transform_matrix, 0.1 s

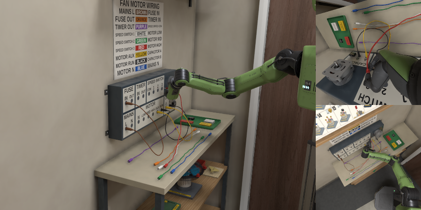R 397 -689 282, -5 -100 2, -7 -2 -100, 1, tips 18 34 106, 19 56 108, 6 45 63, -10 43 56. Base. Camera 1206 844 647, -42 -87 -25, -90 43 2
matrix: -0.996 -0.071 -0.049 0.397 0.051 -0.021 -0.999 -0.689 0.069 -0.997 0.024 0.282; gripper: 0.001; thumb: 0.018 0.034 0.106; index: 0.019 0.056 0.108; middle: 0.006 0.045 0.063; ring: -0.010 0.043 0.056
base: 0.000 0.000 0.000

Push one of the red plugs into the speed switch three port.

matrix: -0.996 -0.070 -0.049 0.397 0.051 -0.021 -0.998 -0.689 0.069 -0.997 0.024 0.281; gripper: 0.000; thumb: 0.018 0.037 0.104; index: 0.019 0.052 0.105; ring: -0.010 0.043 0.057
